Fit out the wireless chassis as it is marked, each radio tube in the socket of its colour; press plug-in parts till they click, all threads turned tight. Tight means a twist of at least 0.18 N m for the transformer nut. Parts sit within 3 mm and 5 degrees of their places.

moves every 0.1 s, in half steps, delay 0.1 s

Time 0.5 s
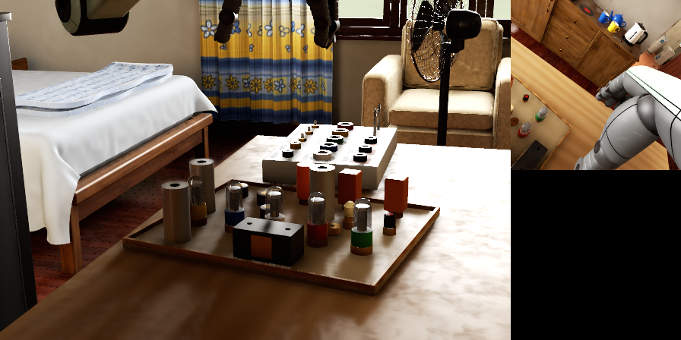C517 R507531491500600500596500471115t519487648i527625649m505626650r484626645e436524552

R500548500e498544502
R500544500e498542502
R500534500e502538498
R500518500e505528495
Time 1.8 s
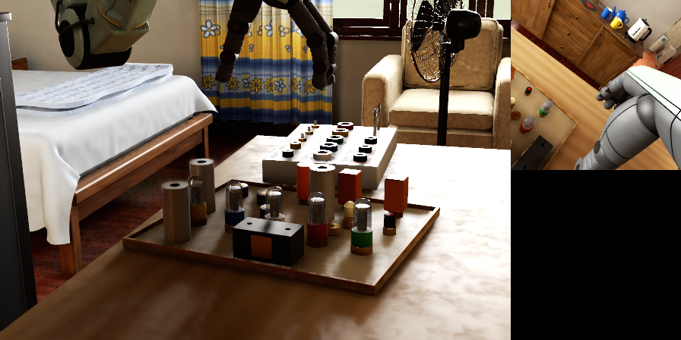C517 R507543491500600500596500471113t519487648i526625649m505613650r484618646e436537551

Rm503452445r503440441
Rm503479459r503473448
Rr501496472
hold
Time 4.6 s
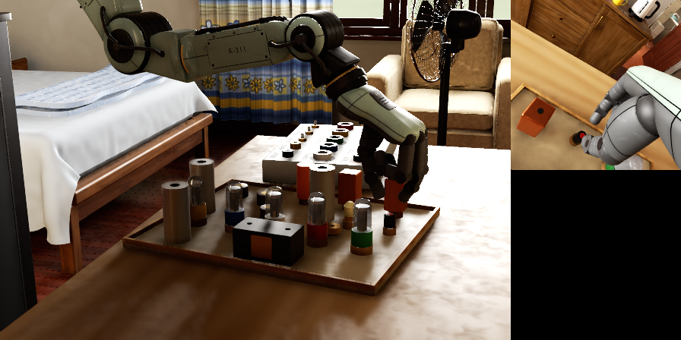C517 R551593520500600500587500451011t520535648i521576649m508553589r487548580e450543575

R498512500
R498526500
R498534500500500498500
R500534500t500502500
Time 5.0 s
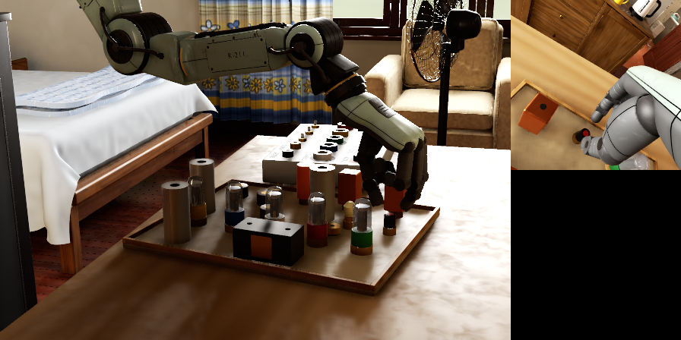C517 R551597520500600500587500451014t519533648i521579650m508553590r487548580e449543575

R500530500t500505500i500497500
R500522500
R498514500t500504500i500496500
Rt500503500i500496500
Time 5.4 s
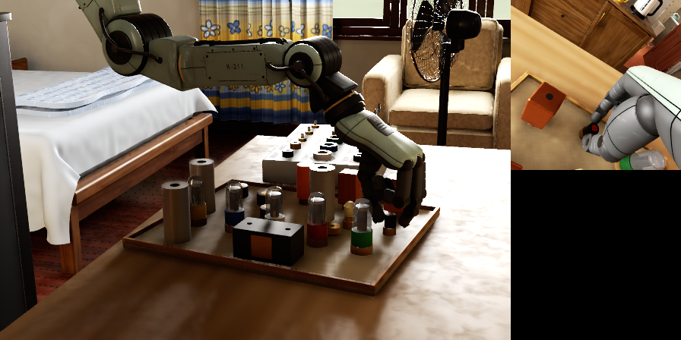C517 R551603520500600500587500451008t519538648i521577650m508553590r487548580e449543576

Rt500499500i500496500
Rt500498500i500496500
Ri500498500
Rt501506499i501497499m500500499r500500499
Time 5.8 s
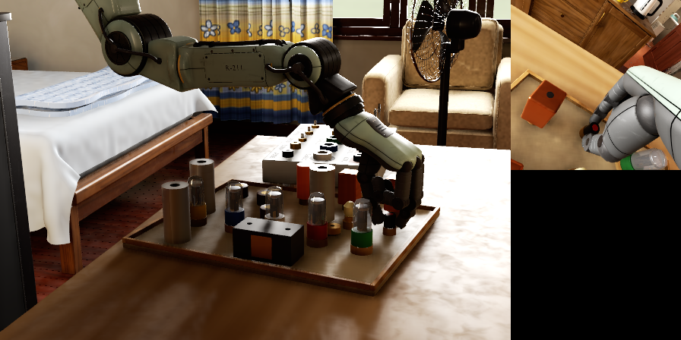C517 R551603520501600500587499451007t519537649i521572650m508553590r487548580e449543576

Rt501512497i501492497m500499496r500500497
Rt501515496i502488496r500500496
Rt501512497m500500496
Rt501512497i502488496m500500496r500500497
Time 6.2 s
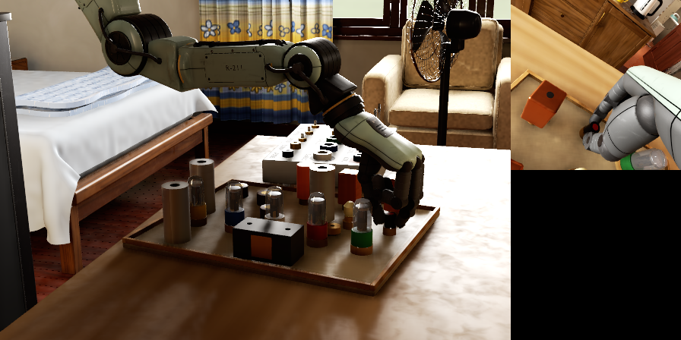C517 R551603520501600500587499451003t519540648i521572650m508552586r487548576e449543576

Rm500500496r500500497
Rm500500496r500500497
Rm500500496r500501497
hold
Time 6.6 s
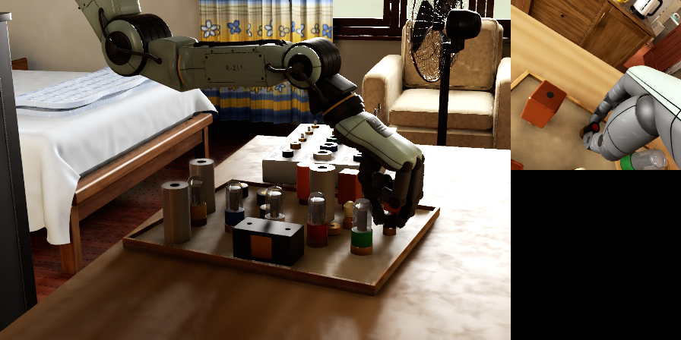C517 R551603520501600500587499451003t519540648i521571649m508553581r487549572e449543576

Rm500500497r500501497
R500496500
R500480500t502512496m500501497r500501497
R498464502
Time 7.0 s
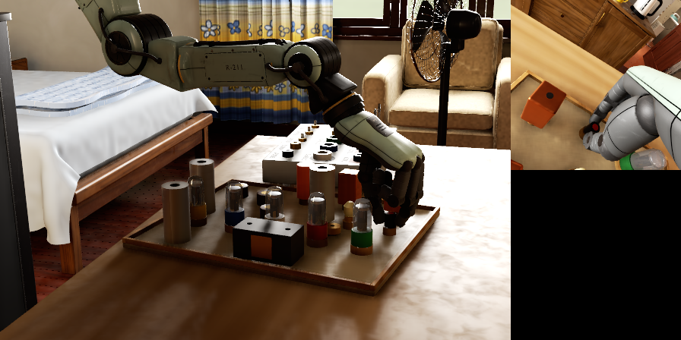C517 R551602520501600500587500451003t519540648i521571649m508553578r487550569e449543576

R494450513
R487440527500498500500t502512497r500501499
R476442552500494502500
R465452572500488502500
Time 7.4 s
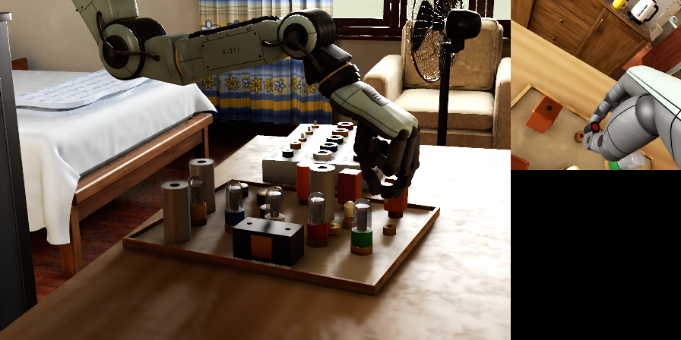C517 R549591524501600500587499451004t519540648i521571649m508554576r487551567e447545578

R459464583500486502500
R457474590500484502500
R455482592502484502500
R455488594502484502500
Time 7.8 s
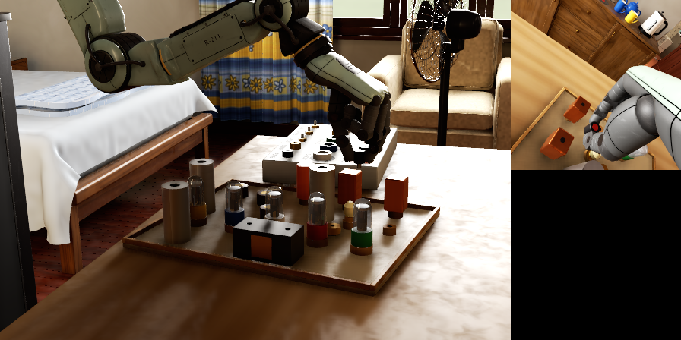C517 R540583543501600499592499461004t519540648i521571649m508554576r487551567e438553586

R455494594500484502500
R455496594500482502500
R455498594502482502500
R453498595502484502500
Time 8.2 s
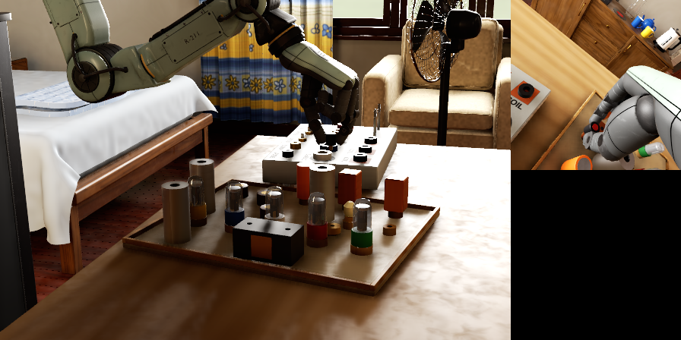C517 R530581564501600499596499473004t519540648i521571649m508554576r487551567e427559596

R455500594502484502500
R457504590502484502500
R459506583502486502500
R464508574502486502500
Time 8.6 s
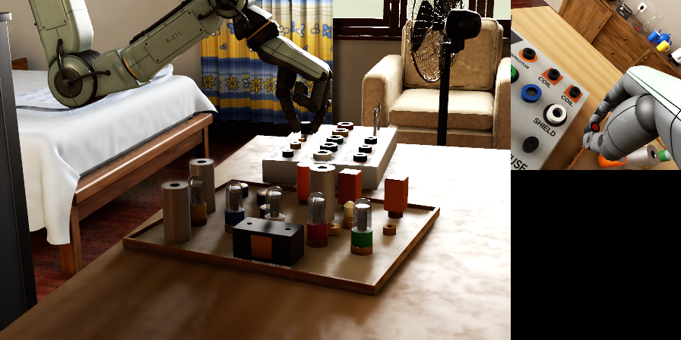C517 R521581584501600499599499484004t519540648i521571649m508554576r487551567e416562603

R471512561500490502500
R477516547500494502500
R485520529
R493524514502498500500
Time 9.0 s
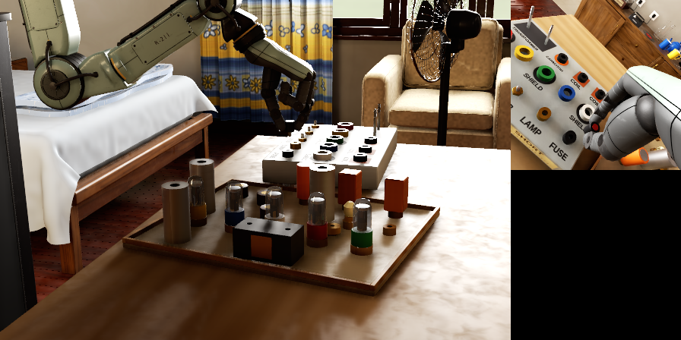C517 R515584596500600499600500490004t519540648i521571649m508554576r487551567e408564606

R499516504
hold
hold
R501512504502500500500
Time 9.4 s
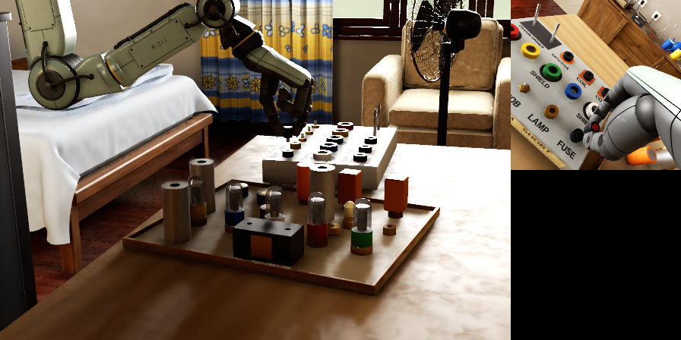C517 R514587597501600500600499491004t519540648i521571649m508554576r487551567e405564607

R500524508
R499526506t503512496
R500522502
R500518500
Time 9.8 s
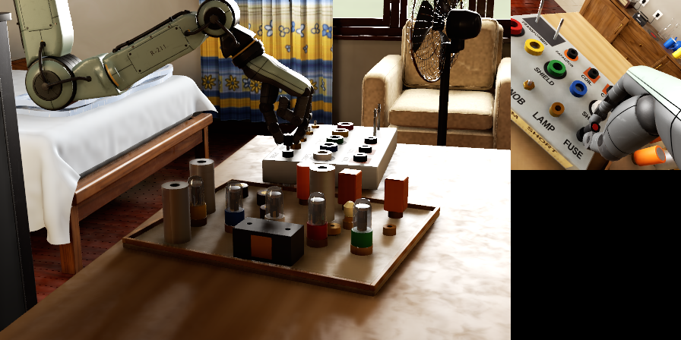C517 R514591599501600501600499491004t520540648i521571649m508554576r487551567e404564607

R500514500
R500512500
hold
hold
R500504500t502506499i501495499
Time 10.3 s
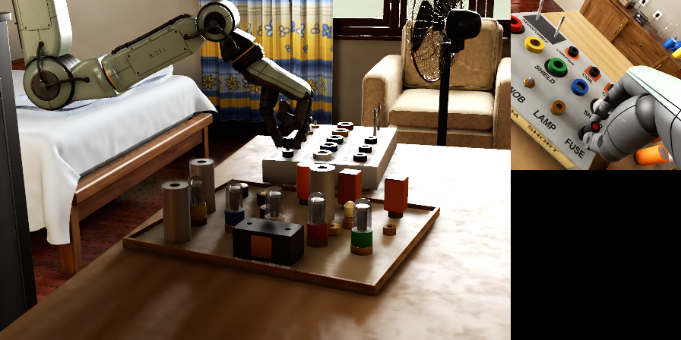C517 R514592598501600501600499491004t520540648i522571649m508554576r487551567e403564607

R498500500t500501500i500500501
Rt500499500i500501500
R500500500
R500492500t500499500i500500499
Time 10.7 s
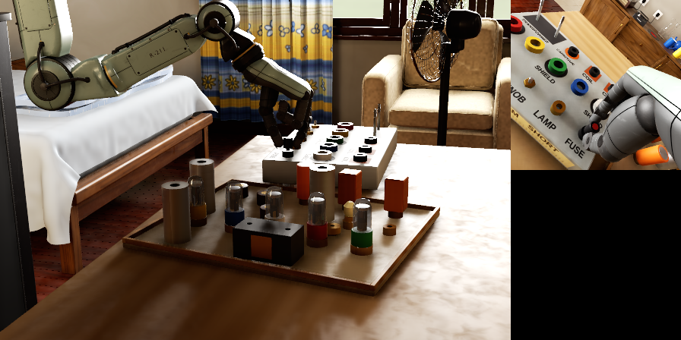C517 R514592598501600501600499491006t519538648i521573650m508554576r487551567e403564607

R500480500t500499500i500501500
R502472500t500498500
R502472500498500502500t500499500
R502482500i499502500m500499503r500499504
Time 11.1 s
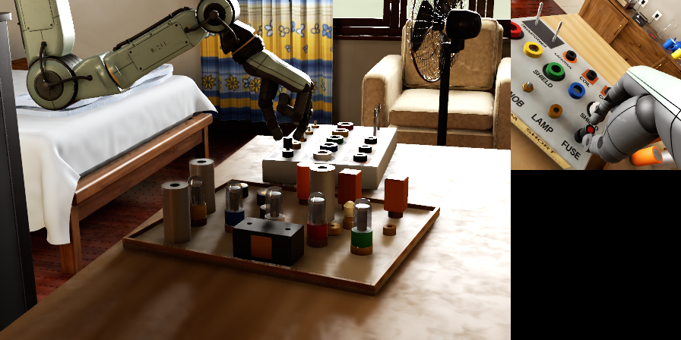C517 R514588598501600501600499491008t519537648i521574650m508554576r487551567e404564607

R502494500t500499500i499503500m500500505r500498506
Rm500497507r500499506
Rm500499508r500499507
Rt500500501i500499500m499500509r500499507
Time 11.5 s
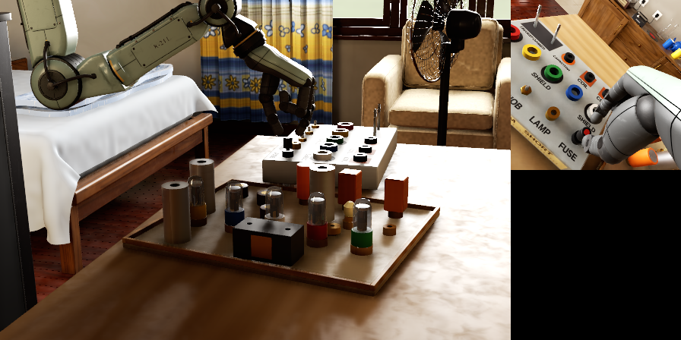C517 R515586598500600500600500491009t519536648i521577650m508551582r487550573e406564607

Rt500504500i500496500
Rt500504500
Rt500505500i500496500
Ri500496500
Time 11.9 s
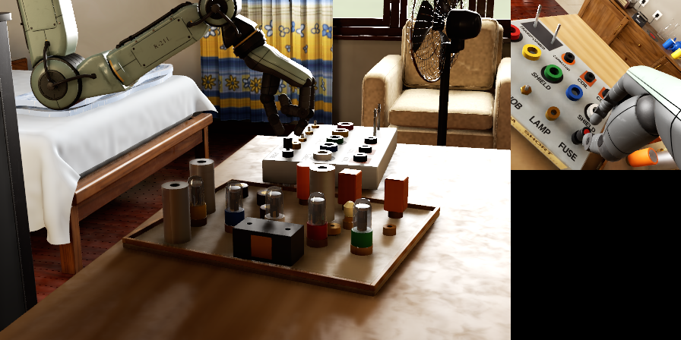C517 R515586598500600500600500491005t519539648i521574650m508552590r487549579e406564607

Rt500503500i500496500
Rt500504500i500495500
Rt500504500i500495500
Rt500504500i500495500
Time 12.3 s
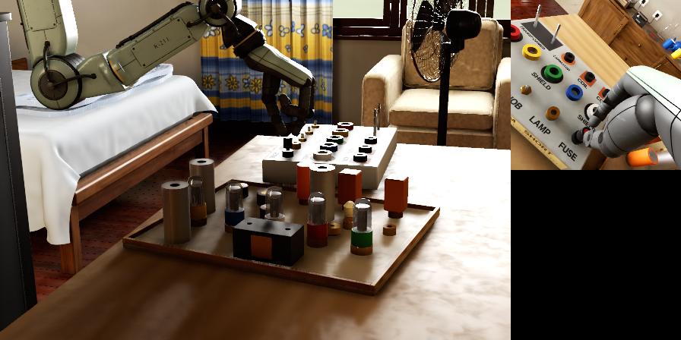C517 R515586598500600500600500491000t519543649i522568650m508552590r487549579e406564607

Rt500504500i501495500
Rt500504500
R500502500t500504500i500497500
R500504500t501508497i502490497m500500499r500500499
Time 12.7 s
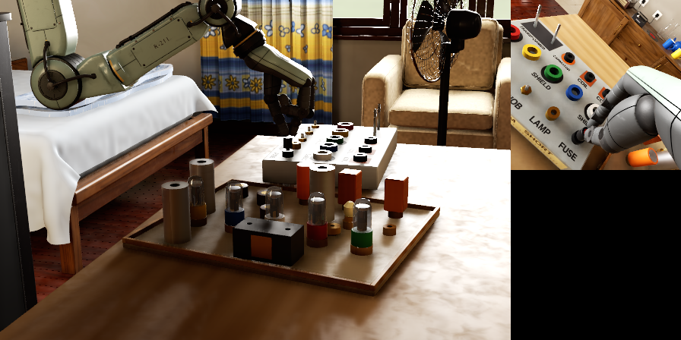C517 R515586598500600500600500491000t519547649i522564651m507552590r487549579e406564607

R500506500t502521492i504476491m501500496r500500497
R500508500t501510497i502490497r500500496
R500512500t500504499i499501500m500500496r500500496
R498520500m500500497r500501497
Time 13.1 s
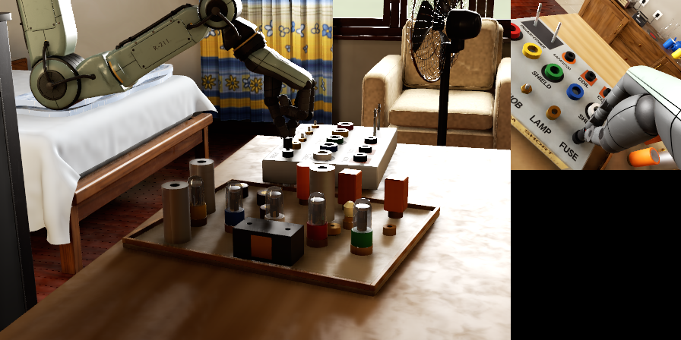C517 R515587598500600500600500491000t519547649i523560650m508552586r487549576e406564607

R498526500t504525490i504477490
R500532502t506537483i507463481m500500497r500501498
R500534502t506537482i508463480m500500496r500501497
R500538500r500501497
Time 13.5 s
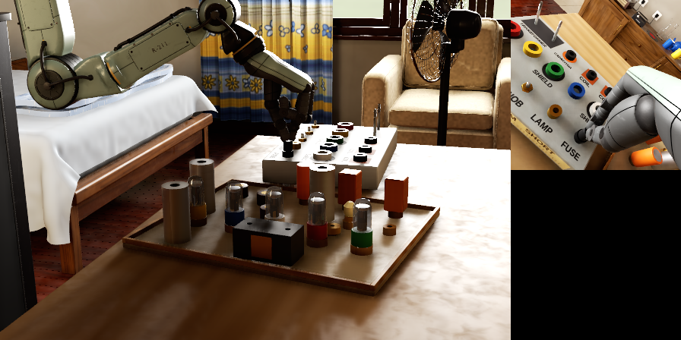C517 R515589598501600500600499491000t517549648i523560650m508552582r487550573e405564607

R500540500i508463479m500500496r500501497
Rr500501497
Rm500501497
Rr500500498
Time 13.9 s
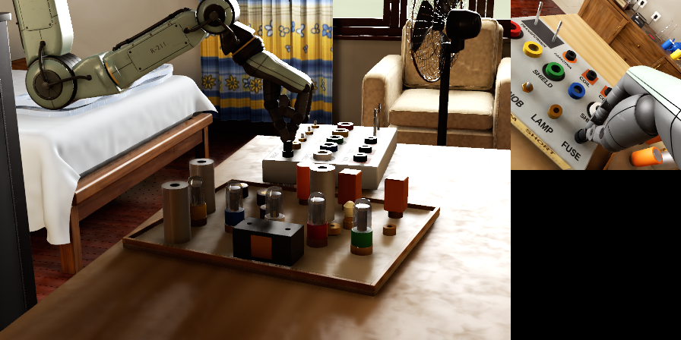C517 R515589599501600500600499491000t517550648i523560650m508552578r487551569e405564607

R500536498m500501499
R500522498m500501499
R502504498
R502488491
R505476483i508464480
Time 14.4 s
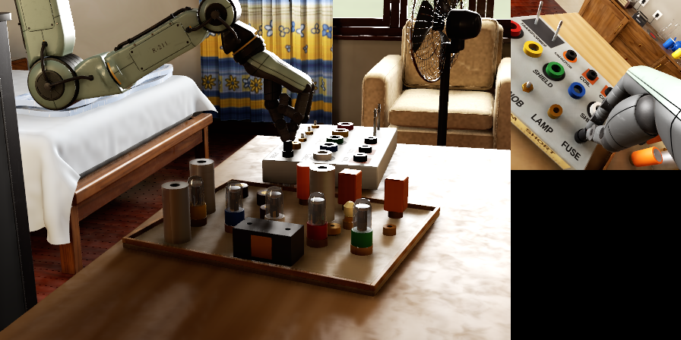C517 R515589598500600500600500491000t517550648i523560650m508554576r487551567e406564607

R511472461t506525489i505476488m500499503r500499503
R519476439500498500500t504501498i500501498m500498509r500497507
R526480424500496500500t503484500i498517500m500499508r500499509
R530482413500494500500t502482501i498518500m500500507r500499507
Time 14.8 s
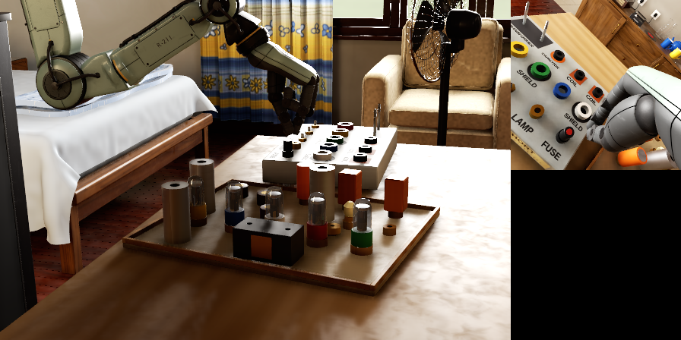C517 R517584590500600500600500492000t517550648i522562650m508553580r487550571e411563605

R530484406500494500500m500500506r500500506
R530484404500496498500m500499504
R528484405498496498500m500500502
R528486405498494500500m500500501
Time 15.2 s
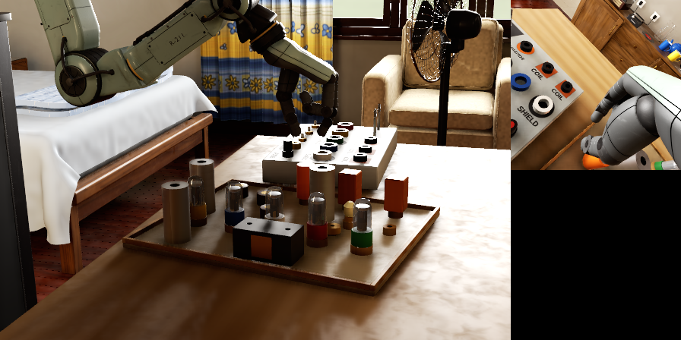C517 R524580570500600501600500496014t519532649i521579650m508552589r487549580e422560597

R530490404500494500500
R532494404500496500500
R530500406498496500500
R527506411498496498500
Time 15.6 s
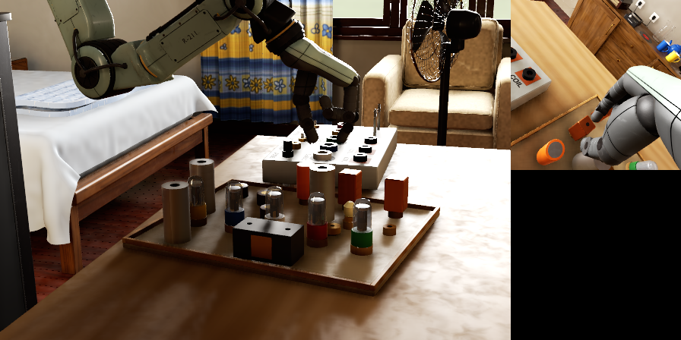C517 R530578548499600501600500500016t519532649i521580650m508552589r487549580e433554585

R523518422500496498500
R520530435
R514538456498498498500
R509542476
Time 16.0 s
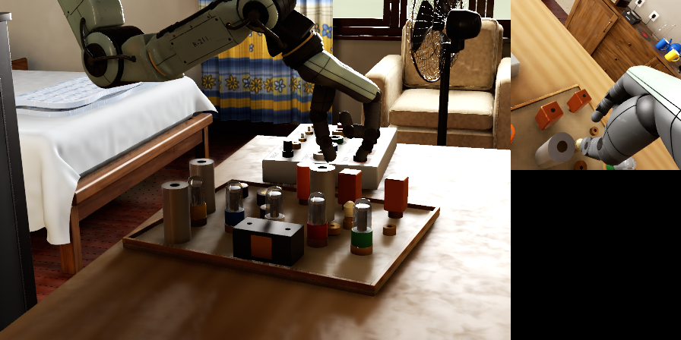C517 R535582530500600501600500503016t519532649i521580650m508552589r487549580e440548574

R504538489
R500530498
R500518502
hold
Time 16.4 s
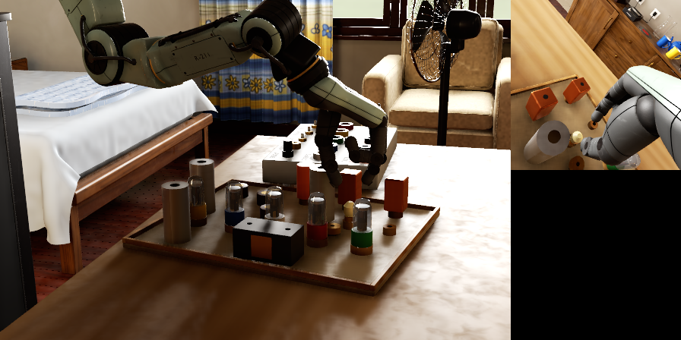C517 R537590527500600500600500504016t519532649i521580650m508552589r487549580e440547573

R500500500
hold
R500502500
R500514502
R498526502
